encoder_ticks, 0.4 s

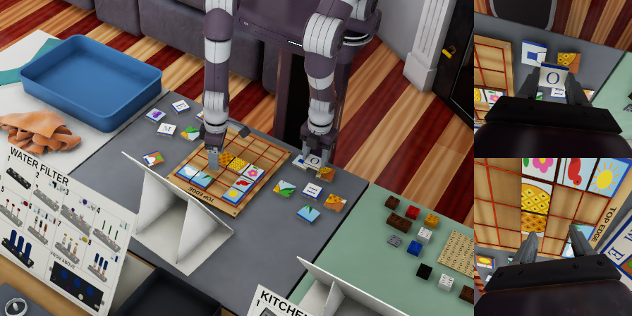R joints -25 58 39 73 3 10 90, 397 -27 58, 0 1 -100, 92 39 0, 62. L joints 8 48 56 102 2 -26 -8, 235 218 64, -1 2 -100, -4 100 2, 50. Torso joints 807. Base. Camera 1512 750 1389, -60 -38 -70, -56 83 3
1758,2702,2495,2875,2078,2165,3068,62,2141,2589,2686,3212,2075,1754,1954,50,807,0,0,2048

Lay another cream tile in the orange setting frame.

1962,2728,2472,2853,2045,2187,2624,62,1751,2599,2656,3182,2050,1809,2348,46,807,0,0,2048
